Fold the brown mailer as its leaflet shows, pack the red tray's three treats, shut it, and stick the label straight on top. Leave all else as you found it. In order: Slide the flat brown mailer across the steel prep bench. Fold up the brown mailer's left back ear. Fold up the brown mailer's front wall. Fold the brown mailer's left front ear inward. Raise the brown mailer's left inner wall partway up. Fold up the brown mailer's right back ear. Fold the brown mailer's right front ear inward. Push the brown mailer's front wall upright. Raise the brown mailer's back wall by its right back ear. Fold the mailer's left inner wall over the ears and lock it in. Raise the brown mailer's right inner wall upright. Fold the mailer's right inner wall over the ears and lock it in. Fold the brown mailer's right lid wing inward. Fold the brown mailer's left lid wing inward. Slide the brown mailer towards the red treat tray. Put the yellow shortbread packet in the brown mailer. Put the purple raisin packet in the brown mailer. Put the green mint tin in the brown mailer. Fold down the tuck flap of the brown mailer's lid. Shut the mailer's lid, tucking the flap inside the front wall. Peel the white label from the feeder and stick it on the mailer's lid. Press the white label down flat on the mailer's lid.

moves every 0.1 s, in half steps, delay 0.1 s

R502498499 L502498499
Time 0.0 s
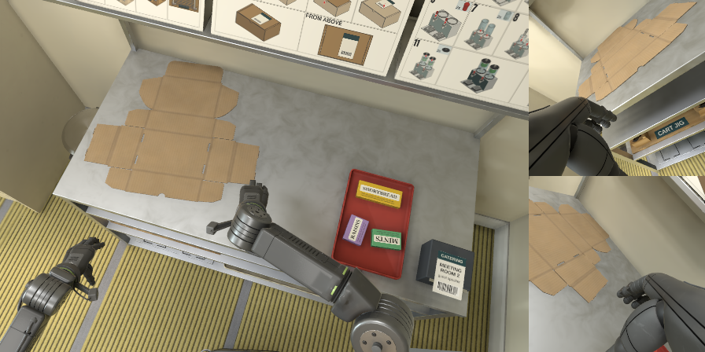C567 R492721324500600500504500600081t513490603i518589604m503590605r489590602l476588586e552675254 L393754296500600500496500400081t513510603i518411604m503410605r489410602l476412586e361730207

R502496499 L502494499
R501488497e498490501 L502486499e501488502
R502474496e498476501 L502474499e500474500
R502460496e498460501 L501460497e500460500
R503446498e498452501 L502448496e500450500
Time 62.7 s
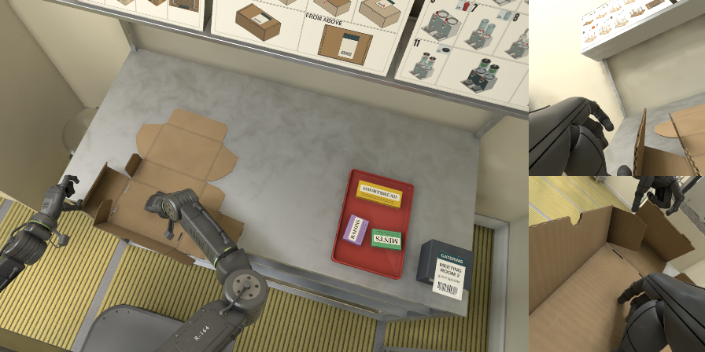C567 R426774335500600500408500538049t512498604i512581605m505537563r492534556l482533550e491712271 L375753345541572557509559420029t512489590i513432592m506463563r492466556l482467550e306749249

Rt501500499 L570482474
L571488473
L560492478t502501500
L539494486
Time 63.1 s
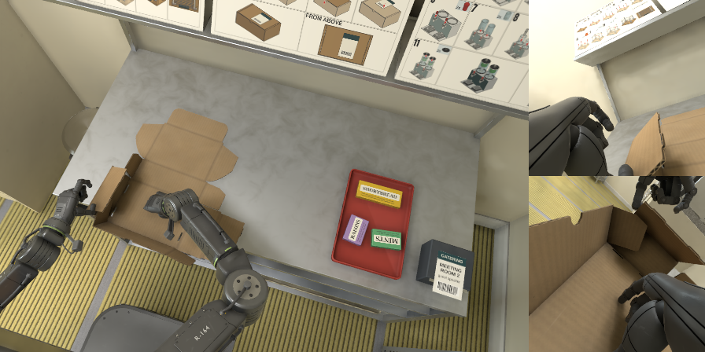C567 R426774335500600500408500538049t512498603i512582604m505537563r492534556l482533550e491712271 L386750341540572557509559420029t513489590i513432592m506463563r492466556l482467550e314753250

L518498495
Rt501500501i500496501
hold
hold
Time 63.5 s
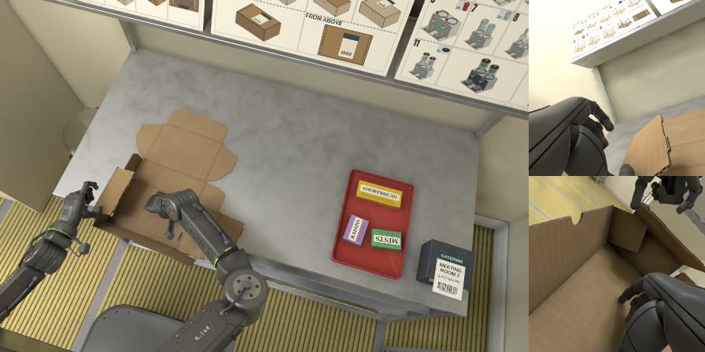C567 R426774335500600500408500538049t512498603i512582604m505537563r492534556l482533550e491712271 L390749340541572557509559420029t514489591i513432592m506463563r492466556l482467550e319754249

Ri501496501 Lt499500500
Rt502500500
hold
hold
L487502506
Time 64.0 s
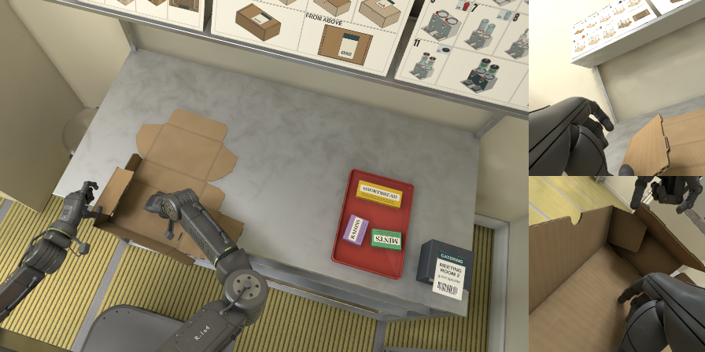C567 R426774335500600500408500538049t513498604i513582604m505537563r492534556l482533550e491712271 L390749340541572557509559419029t514489591i513432592m506463563r492466556l482467550e319754249

L461504514
Ri501495501 L438506523t499500500e442480508
Ri501495502 L425508529e431474509
L416512533e425468507
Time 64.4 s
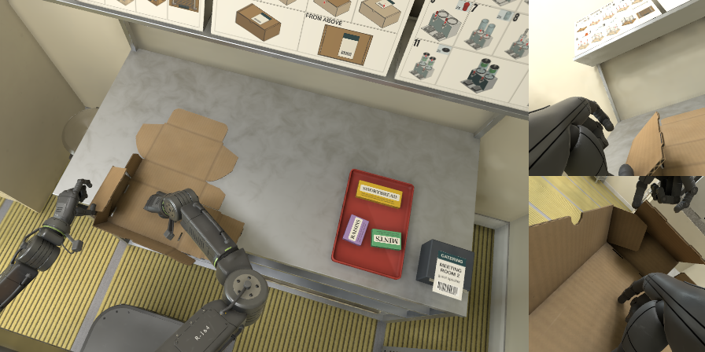C567 R426774335500600500408500538049t513498604i513582604m505537563r492534556l482533550e491712271 L384750342541572556509558419029t513489591i513432592m506463563r492466556l482467550e315753250

L406518535e422462503
Ri500495501 L396522539
Rt501499500 L390524541
Ri500494500 L406520535
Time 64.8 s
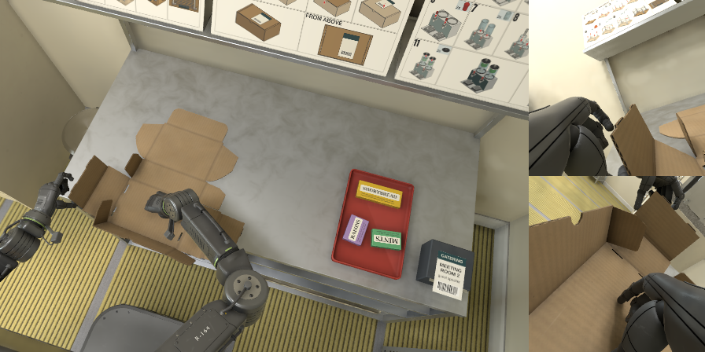C567 R426774335500600501408499538049t513498604i513581605m505537563r492534556l482533550e491712271 L368753348541572556509559419029t513489591i513432592m506463563r492466556l482467550e302747251

L440512522
Rt501500500
hold
Rt500501500
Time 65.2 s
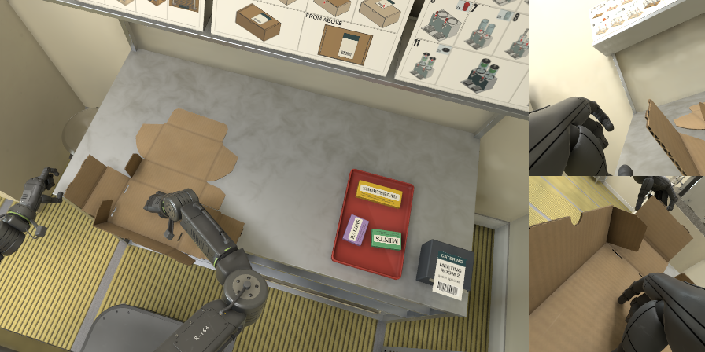C567 R426774335500600500408500538049t513497604i512581604m505537563r492534556l482533550e491712271 L358755352541571557509559420029t513489591i513432592m506463563r492466556l482467550e294742250

hold
R503514498 L501498502499502503500t500503501i499497501
R503506498t500501500 L503486505497512509500t501504503i499496503
R506492498499502498500t500502499i501494498 L504472509494522519500
R524462496505506507500t500505494i500494494 L505460514492530527500
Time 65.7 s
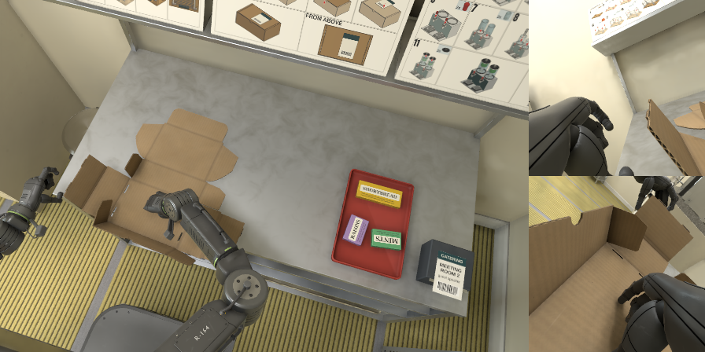C567 R426774335500600500408500538049t512498603i512581604m505537563r492534556l482533550e491712271 L358755352541572556507559419032t513491592i513429593m506463563r492466556l482467550e293741252

R548432496511512517500t500505494i500495494 L505454514490534531500t499501500
R579422495518518526500t500505494i500498494e570476428 L505450511488536532500
R606434495520522533500t500504496i500499498 L504452509488538532500
R626456501521524534500t501511499i501490499m500500499r500500499l500500499 L505454511488538532500
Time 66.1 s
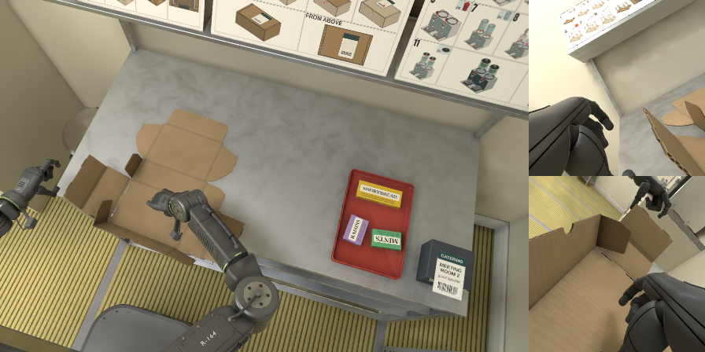C567 R432766335493600505410492543039t512504597i513574598m505537563r492534556l482533550e498709265 L359748354537581545483554417035t513493593i512428594m506463563r492466556l482467550e280726267

R639474505522524536500t500502497i500498497m501500500r499500500 L505458511488536532500
R643486514522524536500t500505500i500495499m500500499r500500499 L507460510488536532500
R638494525524524535500t501511498i501490497m500500497r500500498l500500498 L509462506488536532500
R621502550524524535500t500497499i500503499m499500500r500500501l500500501 L517464503490538531500
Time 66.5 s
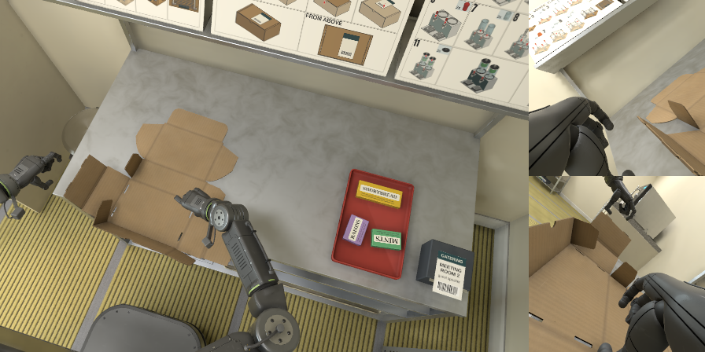C567 R453760336475595518420469552031t513510595i513569595m506537562r491534555l482533550e506710250 L360742356529590532457543420035t512493593i512428595m506463563r492466556l482467550e275707281

R600516572523524533500i499507499m500500501r500500501l500500501 L526464499491538530500
R566550569518520526500m500500502e446558542 L537468494492540527500
R535580551511514517500 L548470489491542526500
R514572527 L558476482491544526500
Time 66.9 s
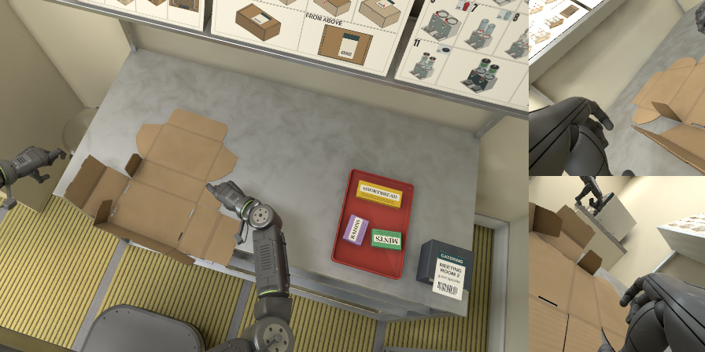C567 R470762347462586533434449556034t513508594i513571594m505537562r492534555l482533550e502719249 L363737356519596523435529430035t512493593i512428595m506463563r492466556l482467550e277702289

R503544512 L566480477493544524500
L570484471491544523500
L570488471491542523500
L569492470491542523500
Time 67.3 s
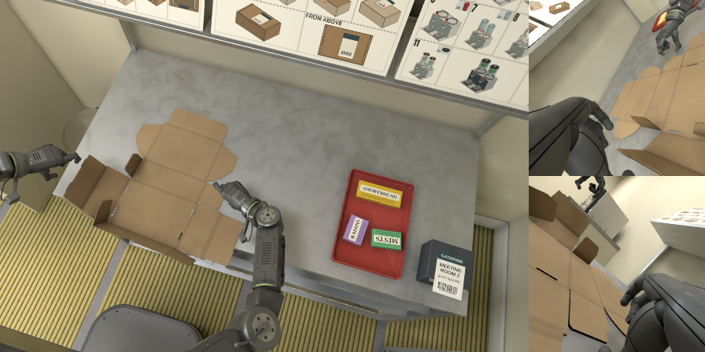C567 R471771350460584536438446557035t513507594i512572594m505537562r492534555l482533550e496724254 L373733353509598515417516447035t512493593i512428595m506463563r492466556l482467550e285705298

R499500498 L566496469493542524500
L564502466493544524500e570502556
R499498498501500502500 L562508463493544524500e563484554
L557514459493542524500e557470551
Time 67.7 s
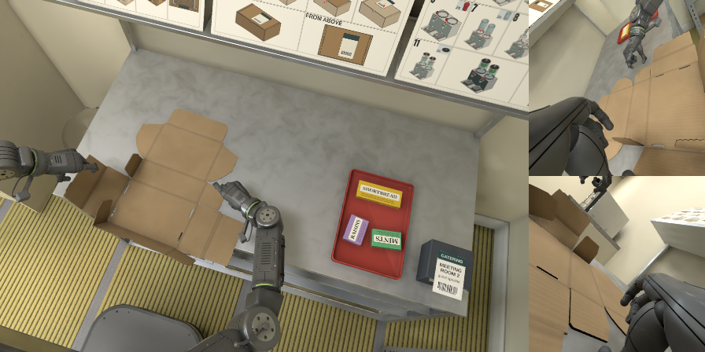C567 R471772350460584536438446557035t513507594i512572594m505537562r492534555l482533550e496724254 L384733348498600509405501468035t512493593i512428595m506463563r492466556l482467550e297708308

L551522458493542524500e554462548
L546528454493542524500e555458545
L543534453493542524500e554460540
L541538453494542523500e558460538
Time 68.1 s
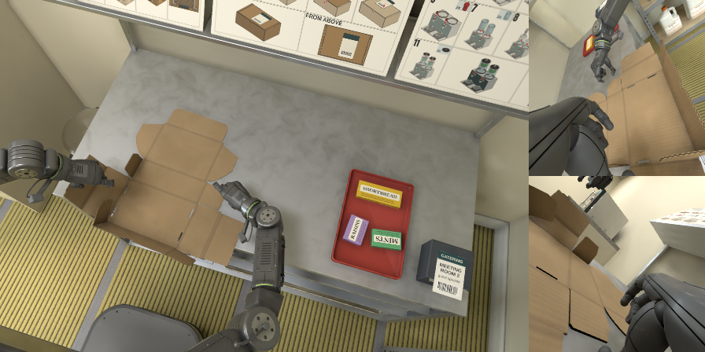C567 R471771351460584537438445557035t513507594i512572594m505537562r492534555l482533550e496724254 L392736341486599507401487492035t512493593i512428595m506463563r492466556l482467550e306702316

L538544452493542522500e560464534
L533554456493538522500e559468530
L528566459494532519500e557478524
L518592466496522512500e545504513
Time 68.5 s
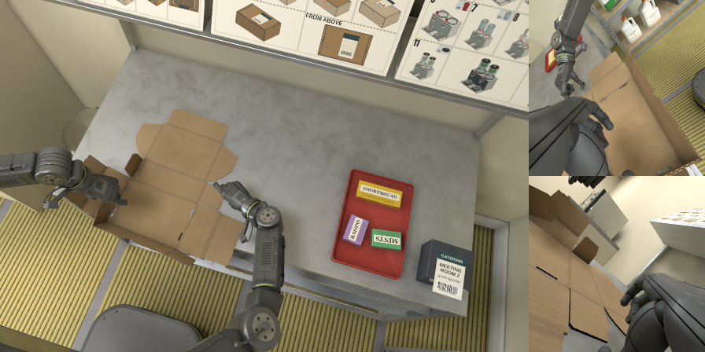C567 R471771350460584537438445557035t513507594i512572594m505537562r492534555l482533550e496724254 L399744334475596507405474516035t512493593i512428595m506463563r492466556l482467550e315696321

L508614473e530532501
R498500497 L501632480e517562489
L496632483e512572482
L497602488
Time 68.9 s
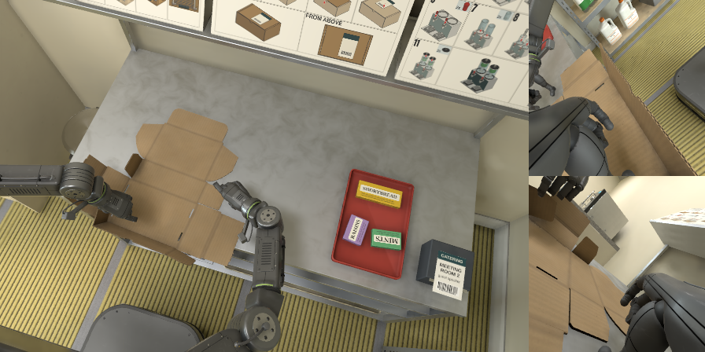C567 R471771350460584537438445557035t513507594i512572594m505537562r492534555l482533550e496724254 L401761329470595508408469525035t512493593i512428595m506463563r492466556l482467550e321699322

R499498498 L497566492
L499538496
R497498499 L498526497
R485498503 L496516498500500500500
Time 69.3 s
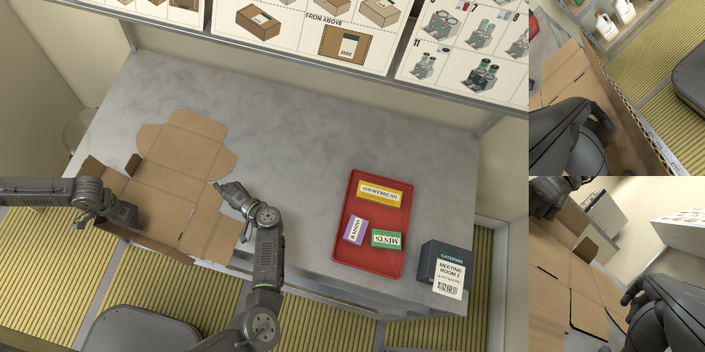C567 R471772350460584537438445557035t513507594i512572594m505537562r492534555l482533550e496724254 L401774328470595508408469526035t512493593i512428594m506463563r492466556l482467550e322707320

R472498509
R462498512 L497504499
R459498514
R456498513 Li500498500
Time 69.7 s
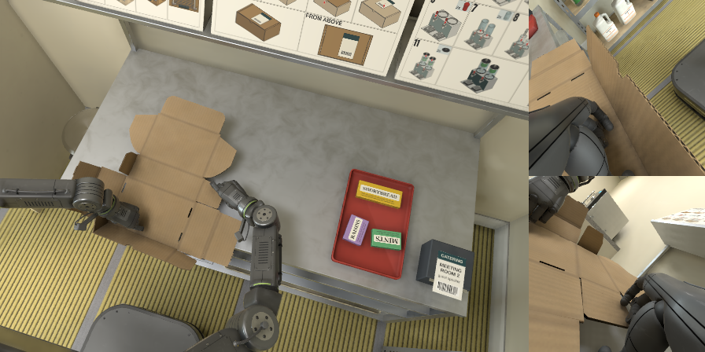C567 R468772352460584537438445557035t513507594i512572594m505537562r492534555l482533550e495724254 L401776328471595508408469526034t512493593i512429594m506463563r492466556l482467550e322708320

R459498514 L497500499
R470498509 L498484501
L502466506499500498500t500502503i501495504
Rt501500500 L515462521497502488500t500506507i501489510
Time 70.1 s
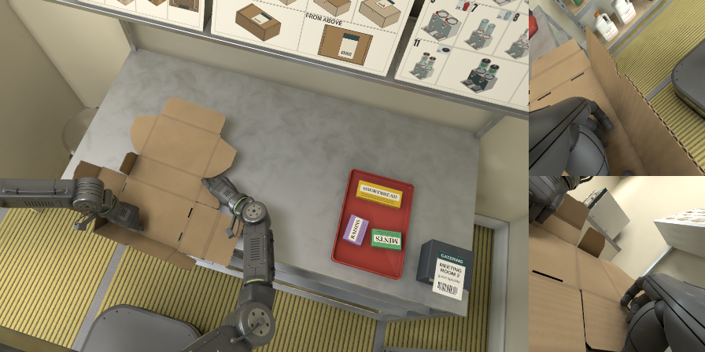C567 R462772354460584537438445557035t513507594i512572594m505537562r492534555l482533550e493725256 L401776328470595508408469526035t512493593i512429593m506463563r492466556l482467550e322707320

L529468539493504476500t501508510i501491511
L543480556490506464500i501497507
L550490563489506459500i501501503
Rt500500499 L542504554490506464500t500501501i500502500
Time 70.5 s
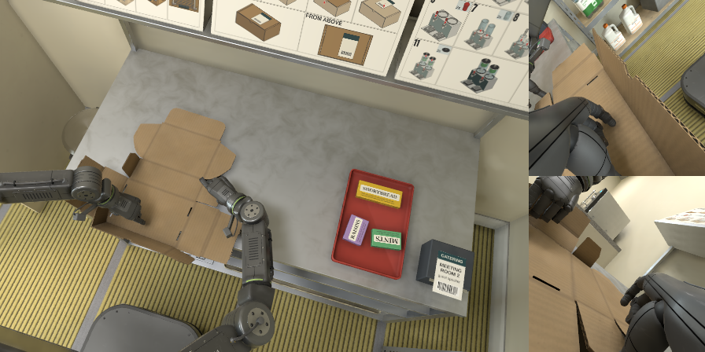C567 R461772354460584537438445557035t513506594i512572594m505537562r492534555l482533550e493726256 L405771333481598505406480528048t513501603i513417605m506463563r492466556l482467550e323707320

L532518539494504473500i499501499
R499498498 L517530522496502483500
L508534509
L501526502
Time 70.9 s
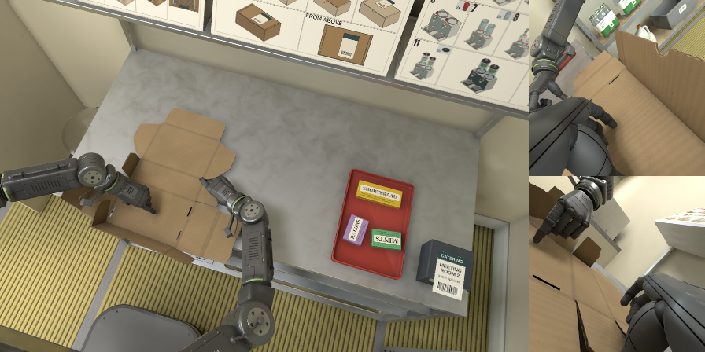C567 R461772354460584537438445557035t514506593i512572594m505537562r492534555l482533550e493726256 L412773340497600500405498532048t513502604i513420605m506463563r492466556l482467550e326712319

Rt499501500
Li499499500
hold
Rt501501500
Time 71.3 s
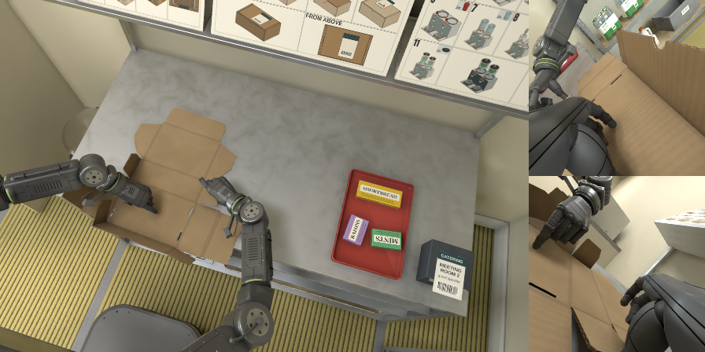C567 R461771354459584537438445556035t512507593i512572594m505537562r492534555l482533550e492726256 L412774341500600500405500532048t513503604i513420605m506463563r492466556l482467550e327714318

hold
Li499499500
Rt501500500
R499498503
Rt501500500
Rt501500500 Lt500499500
R500500500 Li499498500
Rt499500500
hold
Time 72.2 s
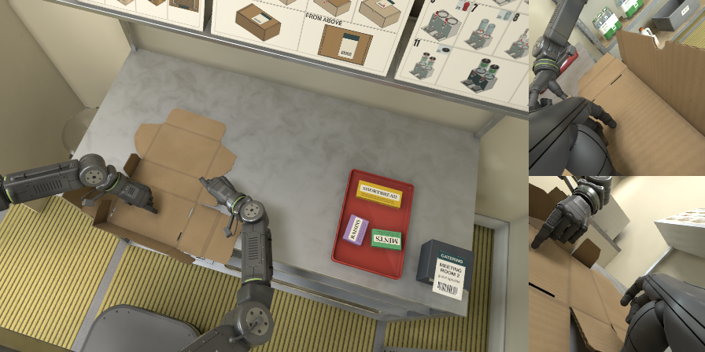C567 R461771354460584537438445556035t514506593i512572594m505537562r492534555l482533550e492726257 L412774341500600500405500532048t513502604i513420605m506463563r492466556l482467550e327714318

Rt500501500
R500498500499498498500t500501499i500498497
R492494503493490490500t499503499i500498500 Li498498499
R487488506486482483500t500510498i501492499m500500498r500500499l501500499
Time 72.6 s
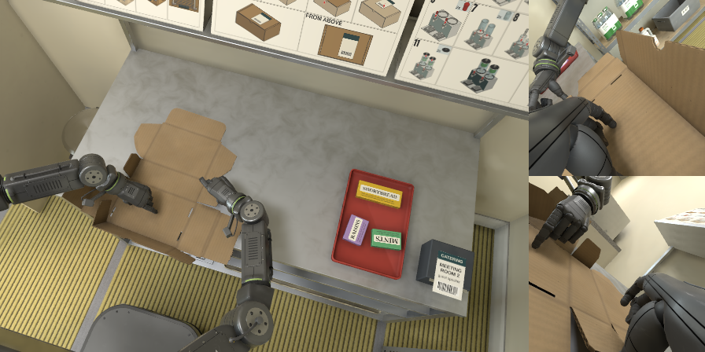C567 R461771354460584537438445556035t513506593i512571593m505537562r492534555l482533550e492726257 L412774341500600500405500532048t513502604i513419605m506463563r492466556l482467550e327714318

R477478509484478480500t500517497i502485498m500500497r500500497l501500498
R469468511485478481500t501521496i503481495
R459464514488480482500t500497499i500503499m500500502r500500501l500500501e499456544
R451464517490484485500t499489500i499511501e493460543
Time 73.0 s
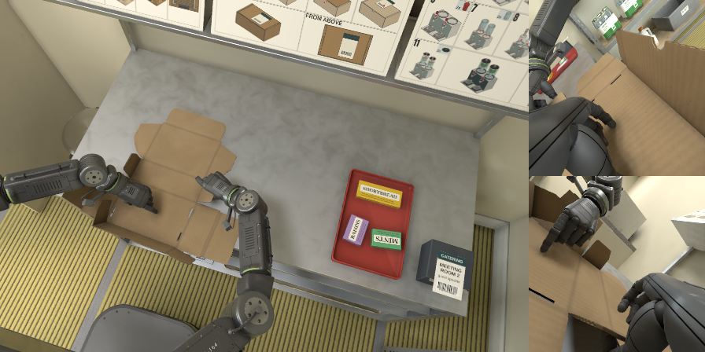C567 R458769355464590526428456553013t513521591i514556591m505537560r492534553l482533548e492720262 L412774341500600500405500532048t512502604i513419604m506463563r492466556l482467550e327714318

R445474518490486485500t499488499i498512501r500500502
R442484518491486487500t500493499i499505500 Li499498500
R440498519491486487500
R439508517493486486500
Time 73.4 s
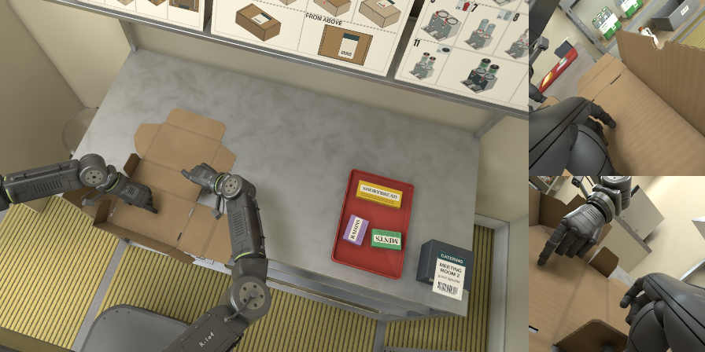C567 R450765358470594518420465548031t512509591i513567591m505537562r492534555l482533550e491715269 L412774341500600500405500532048t513502604i512419604m506463563r492466556l482467550e327714318

R441520516493486486500t501500498 Lt501500500
R447530514494486487500 Lt501499500
R455540512494486487500t501501498
R461544510494488487500t500501498
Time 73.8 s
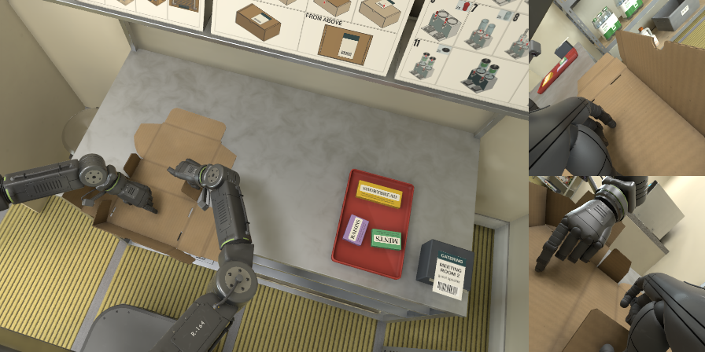C567 R441767360476596512414474543031t513508591i513568591m505537562r492534555l482533550e483714277 L412774341500600500405500532048t513502604i513419605m506463563r492466556l482467550e327714318

R473536506496492491500t500501498 Lt500498500
hold
Lt500498500
Lt500497500
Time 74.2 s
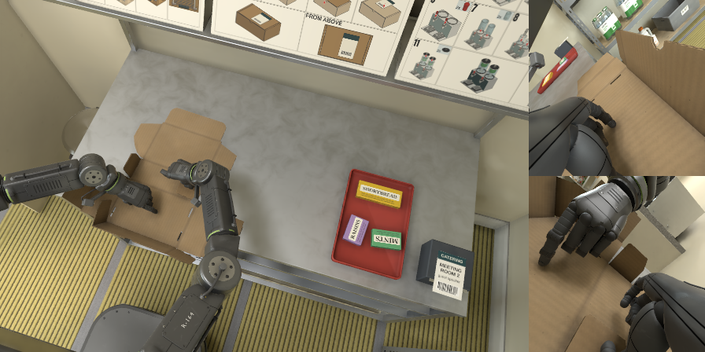C567 R436773361481598508410479539028t513511590i513568591m505537562r492534555l482533550e475714281 L412774341500600500405500532048t513501604i513419605m506463563r492466556l482467550e327714318

Lt499497500
hold
Lt499497500
Lt499496500i499500500
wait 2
Lt499495500
Lt499495501
Li499501500
Lt499494501
Rt501498499
R503498498 Lt499493501
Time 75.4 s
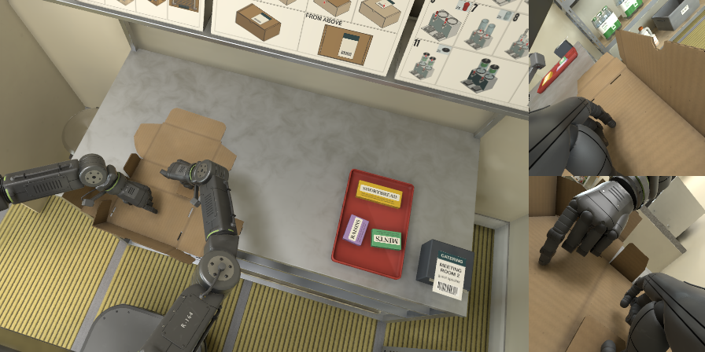C567 R436773361481598508410480539028t513512590i513568591m505537562r492534555l482533550e475714282 L412774341500600500405500532048t512501604i512419604m506463563r492466556l482467550e327713318

R517480496503504505500 Li499501501
R535458491505510511500t500498499e555488470 Lt500492501
R556448483507516517500
R572452478508520519500 Li499502500
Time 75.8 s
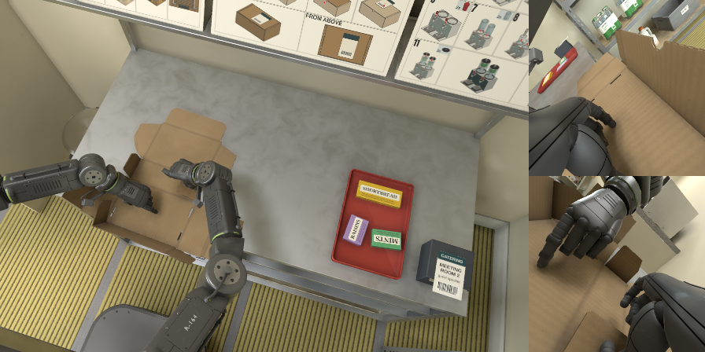C567 R439769361479597511412476541029t514511591i513568591m505537562r492534555l482533550e479714280 L412774341500600500405500532047t512501604i512418605m506463563r492466556l482467550e327713318

R580460472509522520500t500500499
R580460467510524518500t499500500
R568438461509528513500
R551412458506530508500 Li499502500
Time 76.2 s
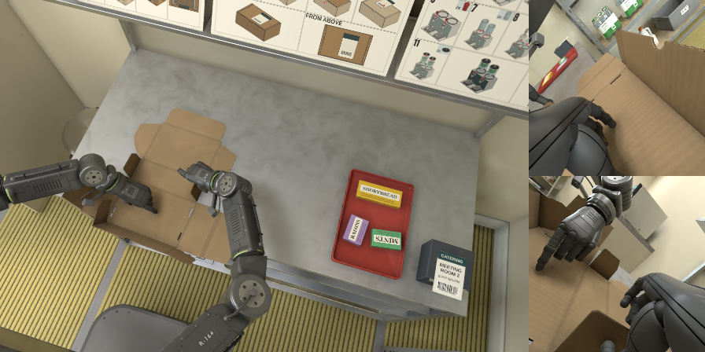C567 R451762357471594519421465550029t513511591i513568591m505537562r492534555l482533550e491714269 L412774341500600500405500532047t513501604i513419605m506463563r492466556l482467550e327713318

R530420465501524504500e564456442 Lt500491500
R513450479499514503500e536468471
Rt500501500
hold
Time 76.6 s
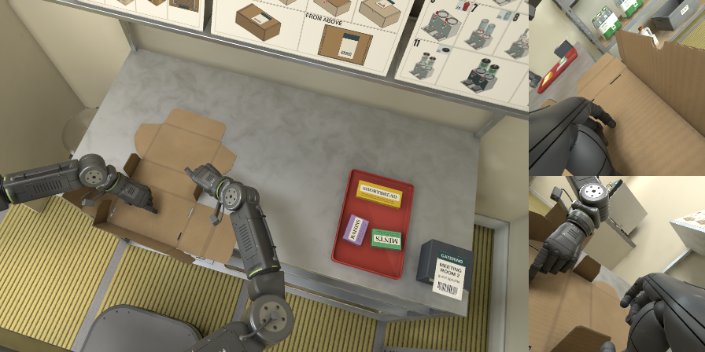C567 R456751352472593524428463559029t512510591i513568591m505537562r492534555l482533550e503708259 L412774341500600500405500532047t512501604i512419604m506463563r492466556l482467550e327714318

hold
Li499503500
R503498483500508500500t500496502i499504503
R511496452499522498500t502495503i500504503 Lt500491501
R515494419499536498500t501496502
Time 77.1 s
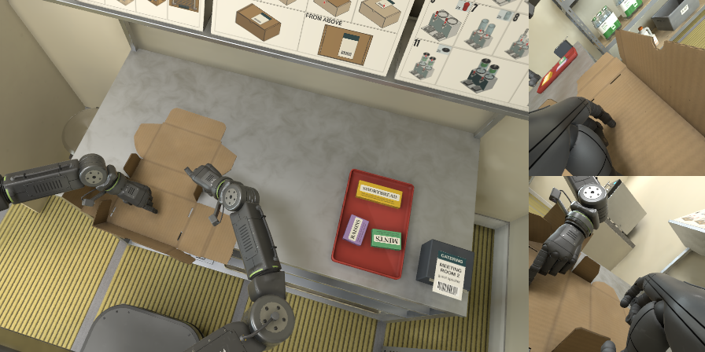C567 R456751351472593524429463560030t512511591i513569592m505537562r492534555l482533550e503707258 L412774341500600500405500532047t513501604i513418604m506463563r492466556l482467550e327713318

R517492401499544498500t500498501
R513490394497546499500 Li499503501
R509490392497546502500t499500500
R507490393497548502500
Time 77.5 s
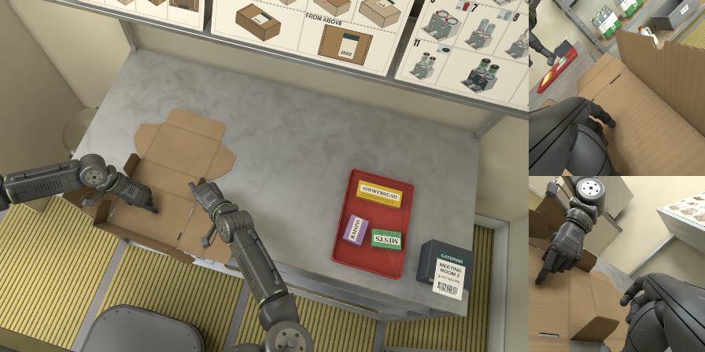C567 R459750337480594529444465575035t513506593i513571594m505537562r492534555l482533550e513699243 L412774341500600500405500532047t512501604i512419604m506463563r492466556l482467550e327713318

R508492395498550501500
R507502396499550498500
R497522396500548500500 Li500504501
R482548396500544500500 Lt500490500
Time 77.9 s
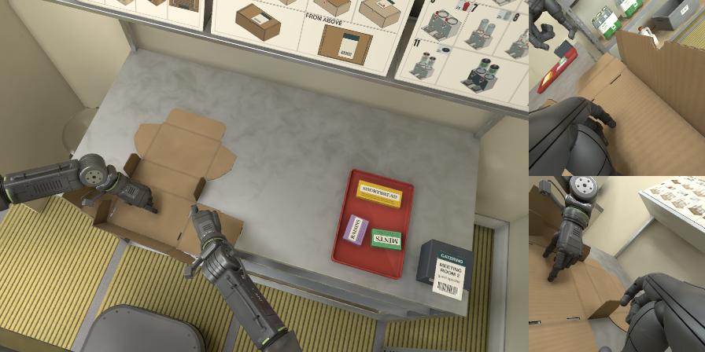C567 R460749320488594532466466588035t513507593i513571594m505537562r492534555l482533550e516699226 L412774341500600500405500532047t512501604i512419604m506463563r492466556l482467550e327714318

R462570405500542500500
R446580428500536500500
R433572473502528499500
R437554514
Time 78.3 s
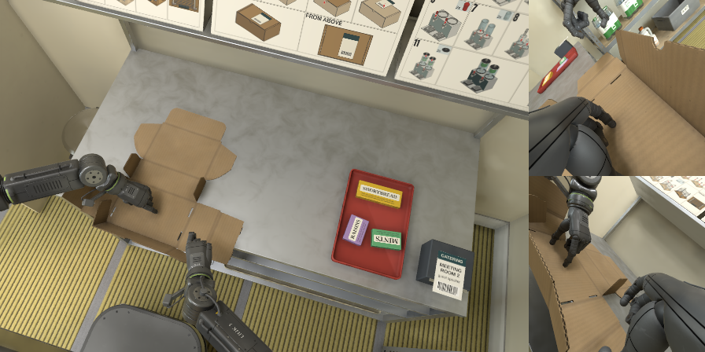C567 R456758304495594533487466593035t513507593i513571594m505537562r492534555l482533550e514706217 L412774341500600500405500532046t512499604i513419605m506463563r492466556l482467550e327714318

R461524539500500500500
R487502545500488500500
R503488551500476500500 Li499504501
R510484556500472500500t501500500 Lt500493501
